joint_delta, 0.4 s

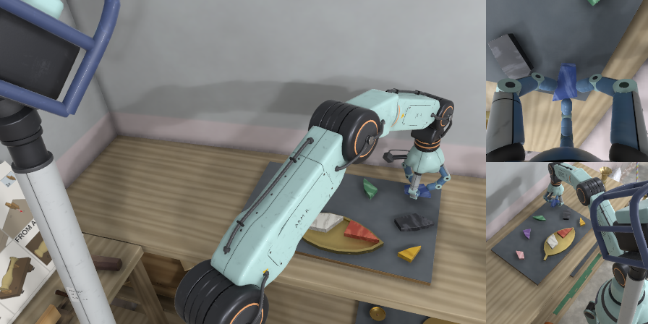R joints 35 54 57 5 63 -12, 526 -379 55, 0 -1 -100, 91 -42 1, 32, tips 0 -25 133, 20 12 132, -20 11 132. Torso joints 272. Base. Camera -402 -207 900, 74 25 -62, 22 -97 -13

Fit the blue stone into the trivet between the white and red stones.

R487405644504454733485t500505497i494496497m506497497 B500500500
